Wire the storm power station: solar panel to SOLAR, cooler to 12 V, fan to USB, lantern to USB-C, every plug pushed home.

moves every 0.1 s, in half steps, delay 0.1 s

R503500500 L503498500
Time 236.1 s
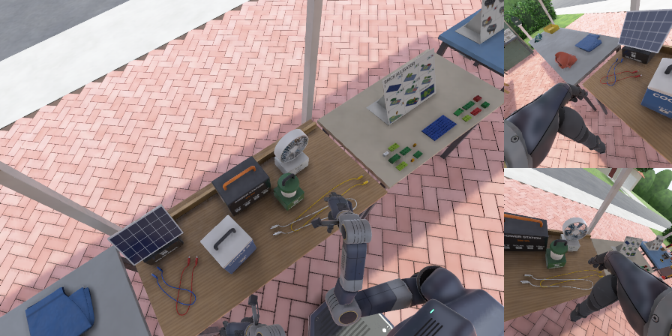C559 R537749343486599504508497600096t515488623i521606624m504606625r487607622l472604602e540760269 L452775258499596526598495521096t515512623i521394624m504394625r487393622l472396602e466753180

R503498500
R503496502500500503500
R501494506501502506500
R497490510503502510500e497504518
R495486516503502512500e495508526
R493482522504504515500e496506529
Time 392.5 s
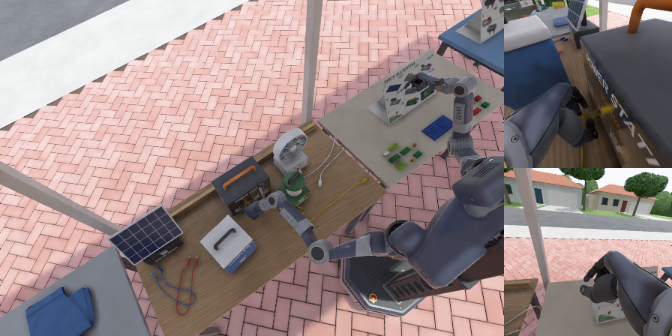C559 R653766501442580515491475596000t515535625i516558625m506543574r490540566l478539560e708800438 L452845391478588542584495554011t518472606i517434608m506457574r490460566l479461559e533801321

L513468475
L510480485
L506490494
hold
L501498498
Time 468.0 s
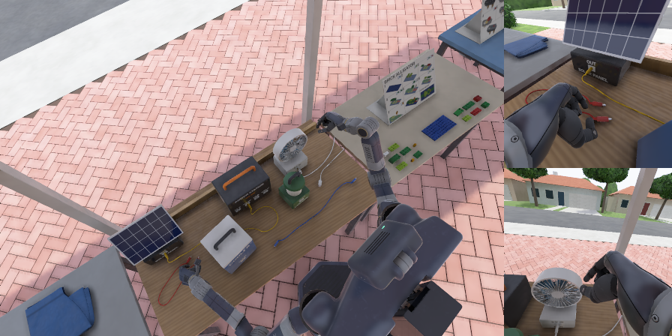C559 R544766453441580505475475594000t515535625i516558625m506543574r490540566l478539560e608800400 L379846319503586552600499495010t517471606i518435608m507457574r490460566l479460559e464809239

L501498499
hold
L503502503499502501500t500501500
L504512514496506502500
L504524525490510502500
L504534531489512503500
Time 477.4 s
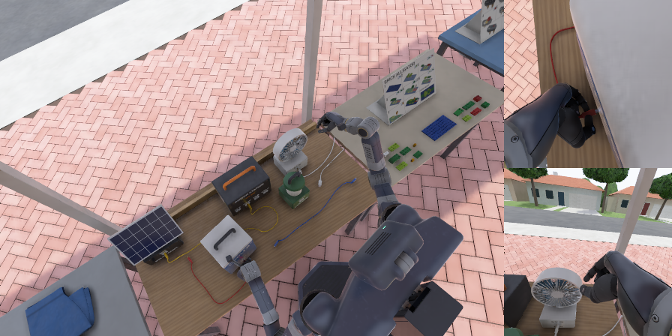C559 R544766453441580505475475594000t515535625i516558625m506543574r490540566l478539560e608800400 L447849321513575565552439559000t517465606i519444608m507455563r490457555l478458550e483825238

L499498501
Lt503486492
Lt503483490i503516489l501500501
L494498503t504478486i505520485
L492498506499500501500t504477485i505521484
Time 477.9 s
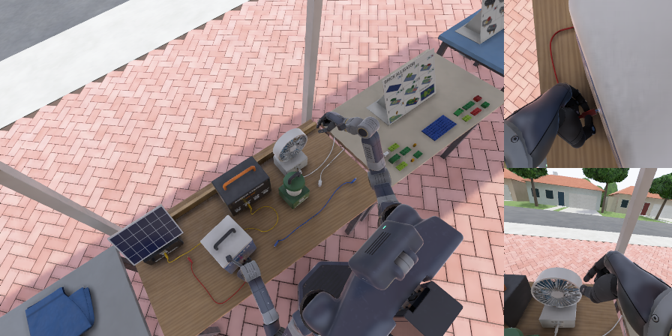C559 R544766453441580505475475594000t515535625i516558625m506543574r490540566l478539560e608800400 L447849321513575565552439559000t518465606i519444608m507455563r490457556l478458551e483825238

L493496505491500510500i505522484
L493496505483500519500t504477485
L493496505484500518500i505522483
L493496505492498512500
L493496505504498498500
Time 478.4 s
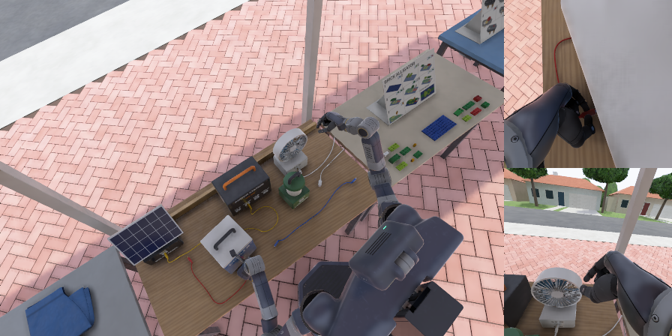C559 R544766453441580505475475594000t515535625i516558625m506543574r490540566l478539560e608800400 L446849322505582557558451565000t517464606i518444608m507455563r490457556l478458551e479824241

L493498505514500488500e508502491
L492500503516500485500e511502488
L493500505515500487500
L494500503515500487500
L496500502516500485500
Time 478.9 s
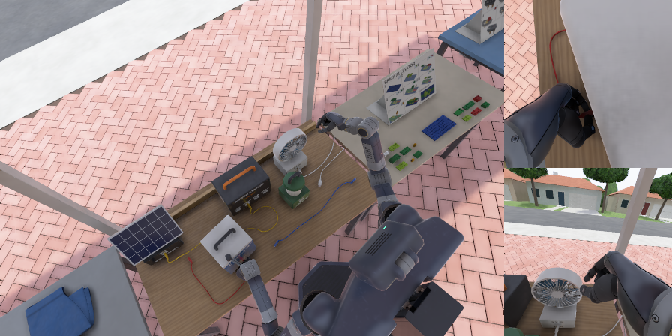C559 R544766453441580505475475594000t515535625i516558625m506543574r490540566l478539560e608800400 L446849322513574565552439559000t517464606i519444608m507455563r490457556l478458551e481825239

L496502502518500484500
L496502502516500485500
L496500502508500494500
L497500503497500503500
L497498503488500513500e476488503
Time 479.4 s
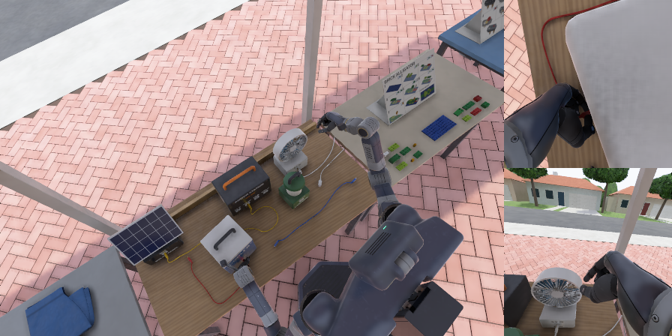C559 R544766453441580505475475594000t515535625i516558625m506543574r490540566l478539560e608800400 L446848323520565573545428552000t517464606i519444608m507455563r490457556l478458551e485827238

L499498501481500521500
L499498501487500515500
L497498500495500506500
hold
hold
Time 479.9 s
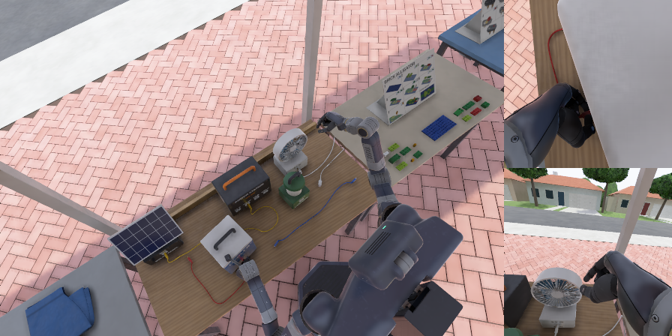C559 R544766454441580505475475594000t515535625i516558625m506543574r490540566l478539560e608800400 L446849322513574566552438559000t517464606i519444608m507455563r490457556l478458551e482825239

hold
L494498503
L490498505
L490498505
L492498506
L492500506
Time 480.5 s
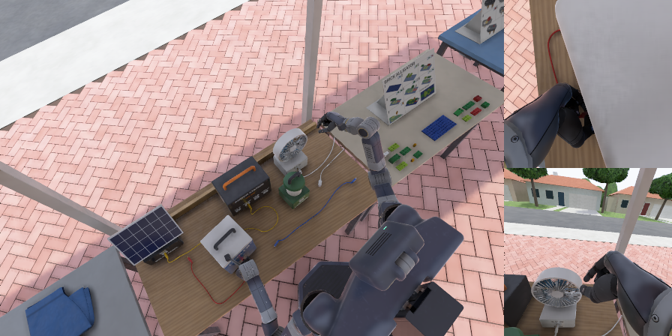C559 R544766453441580505475475594000t515535625i516558625m506543574r490540566l478539560e608800400 L446849323513574566552438559000t517464606i519444608m507455563r490457556l478458551e481825239

L493502505
hold
L492504503
L492502503
L492500503
Lt506477485
hold
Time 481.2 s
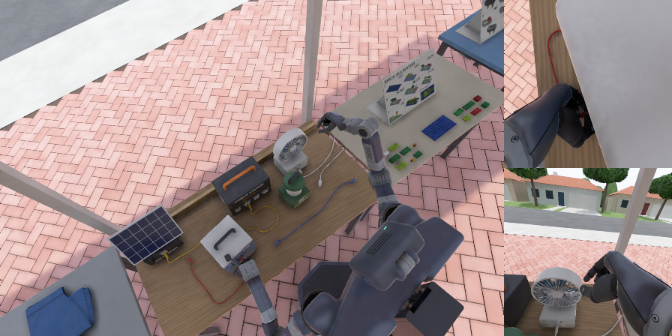C559 R544766453441580505475475594000t515535625i516558625m506543574r490540566l478539560e608800400 L446849323513574566552439559000t517464606i519444608m507455563r490457556l478458551e481825239

hold
L496500502
L500500497
L504500496
L507500493
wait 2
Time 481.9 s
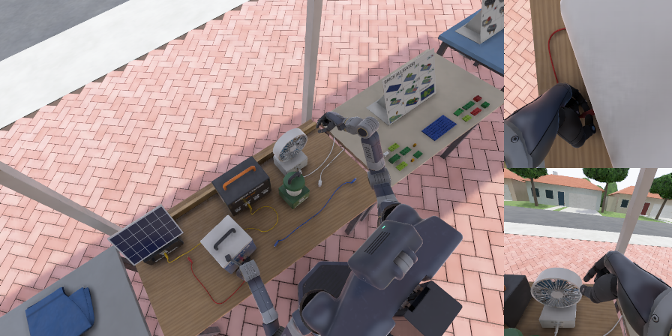C559 R544766454441580505475475594000t515535625i516558625m506543574r490540566l478539560e608800400 L446849322513574566553439559000t519465606i519444608m507455563r490457556l478458551e483826239

hold
hold
hold
L504498493
L505498491
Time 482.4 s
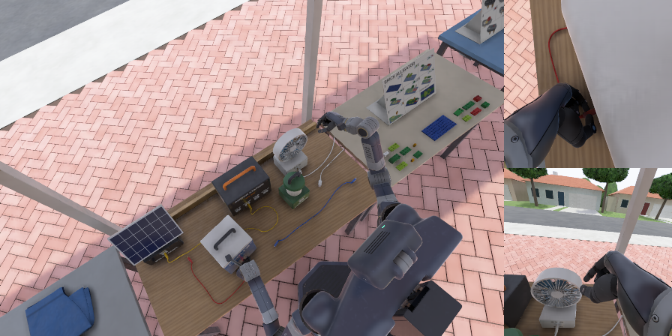C559 R544766454441580505475475594000t515535625i516558625m506543574r490540566l478539560e608800400 L447849322513574566553439559000t519465607i519444608m507455563r490457556l478458551e483826239

hold
L505498491
hold
hold
L501498496
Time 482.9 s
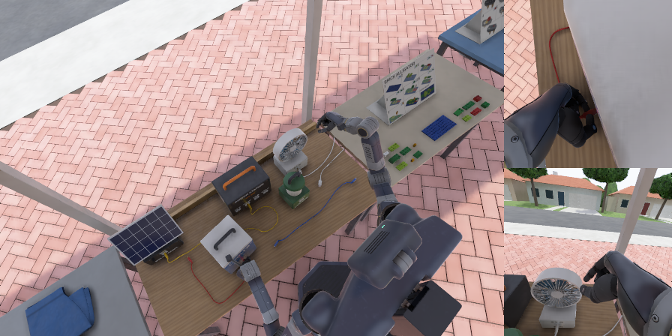C559 R544766454441580505475475594000t515535625i516558625m506543574r490540566l478539560e608800400 L447849322513574566553438559000t520465607i519445608m507455563r490457556l478458551e483826239

L497498497
L493498502
L492498503
L492500503
hold
